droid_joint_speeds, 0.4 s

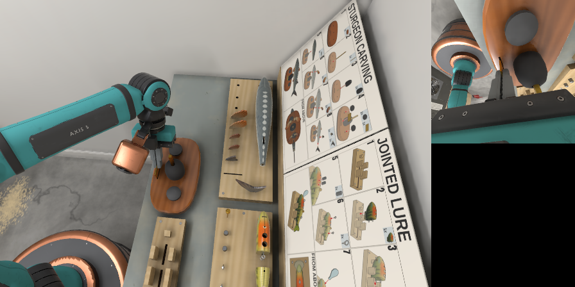R joints 12 3 103 -17 95 142, 573 -171 923, -40 -22 -89, 47 -88 0, 2. Base. Camera 390 -524 1645, 40 30 -87, 56 -83 -3

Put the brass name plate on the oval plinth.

[0.03, -0.04, 0.04, 0.10, -0.13, -0.02, 1.00, 0.000, 0.000, 0.000]
